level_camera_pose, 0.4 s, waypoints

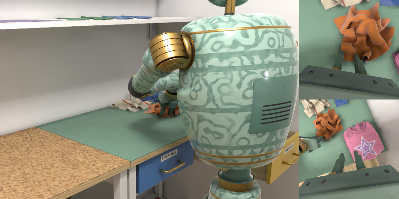R 310 333 1706, -27 91 32, 76 0 65, 30. L 79 493 1696, -20 87 45, 92 0 40, 30. Base. Camera 1312, 0 24 97, 100 0 0
R578583677473591532576500565030 L520623674480587545592500540030 B500500500

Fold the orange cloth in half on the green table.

R577583677 L520625674481587545592500540030
